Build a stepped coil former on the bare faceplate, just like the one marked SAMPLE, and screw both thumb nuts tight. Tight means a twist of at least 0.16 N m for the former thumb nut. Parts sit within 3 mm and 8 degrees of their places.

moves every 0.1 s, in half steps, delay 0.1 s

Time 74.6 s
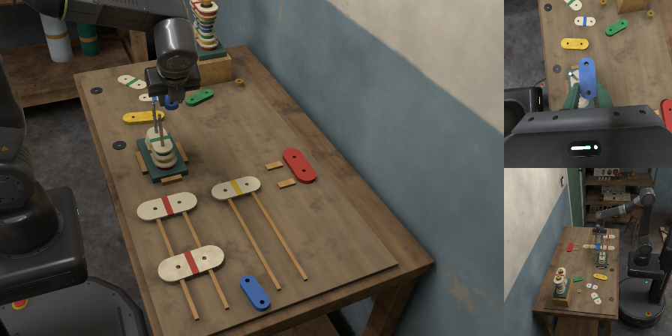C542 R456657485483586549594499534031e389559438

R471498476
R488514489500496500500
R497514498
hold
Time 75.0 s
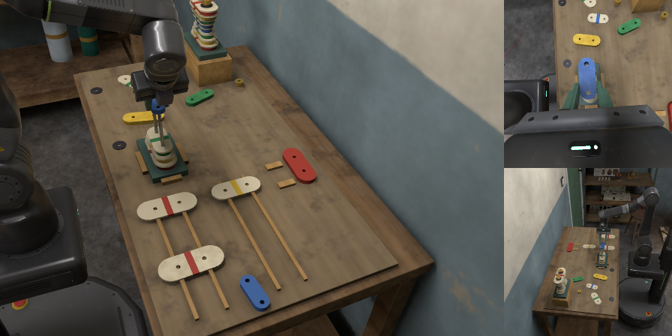C542 R450657480480586548592500540031e384559436

hold
R500500500
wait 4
R500500500
R500500503
hold
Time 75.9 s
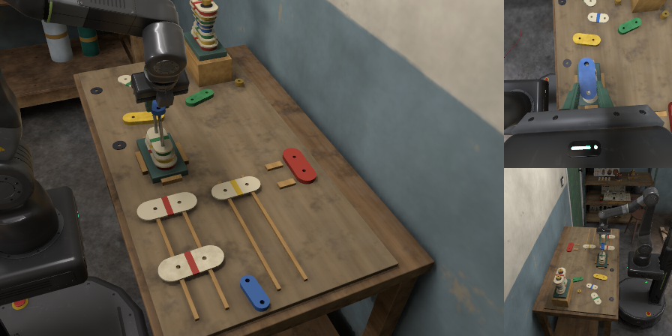C542 R450658480480586547592500540031e384559436

R500500500
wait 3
R500504500
R500510500
R498516499
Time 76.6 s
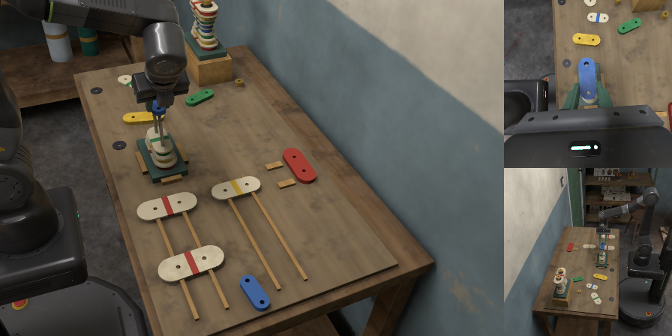C542 R451658481480586547592500540031e385559436

R498522499
R500530500
R500546500
R498560499
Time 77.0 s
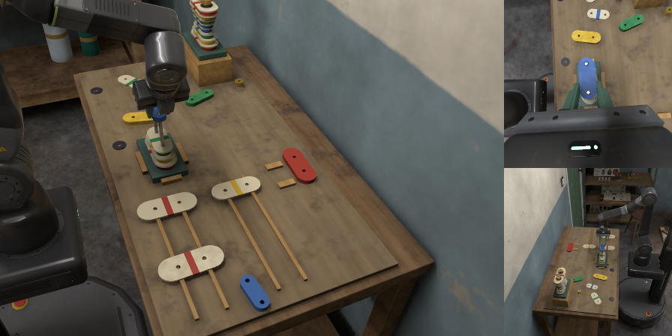C542 R451663481480586548592500540031e388559437

R498566499
R500564500
R500550500
R500532500
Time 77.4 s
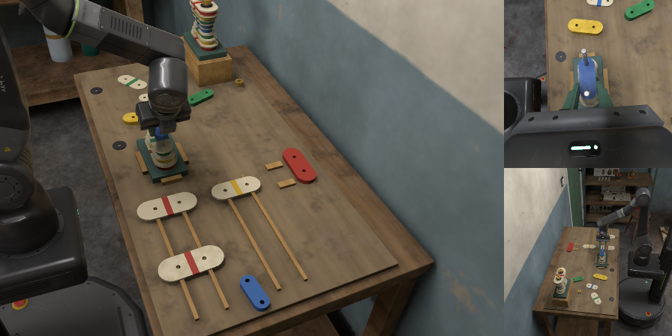C542 R451677481480586548592500540031e398560441

R498518499
R498510499500500500513
hold
hold
